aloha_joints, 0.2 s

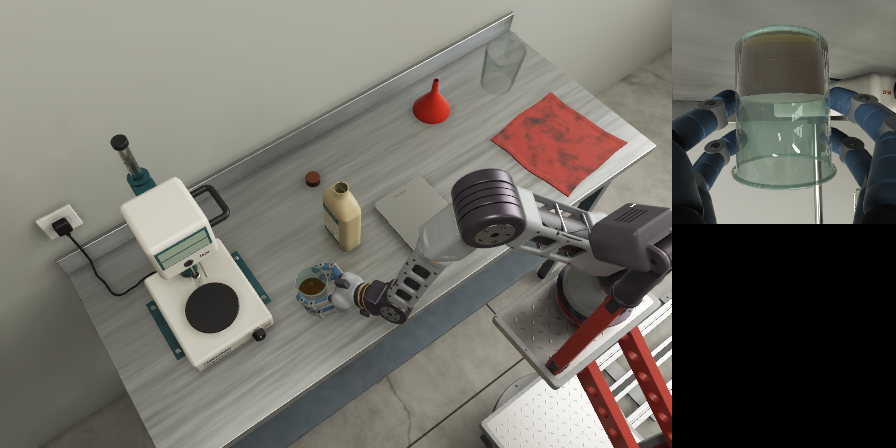R joints -61 48 119 37 -49 -99, 645 518 62, 75 43 -50, -50 87 0, 66, tips 18 -41 146, 18 40 146, -18 39 146, -18 -40 146. Torso joints 506. Base. Camera 97 792 1377, 43 -28 -86, -57 -82 -2
[-1.063, 0.830, 2.070, 0.638, -0.847, -1.736, 0.52, 0.018, -0.041, 0.146, 0.018, 0.040, 0.146, -0.018, 0.039, 0.146, -0.018, -0.040, 0.146, 0.506, 0.000, 0.000, 0.000]

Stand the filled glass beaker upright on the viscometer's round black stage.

[-1.063, 0.813, 2.075, 0.644, -0.839, -1.745, 0.41, 0.018, -0.024, 0.143, 0.018, 0.015, 0.142, -0.018, 0.012, 0.141, -0.018, -0.014, 0.141, 0.506, 0.000, 0.000, 0.000]
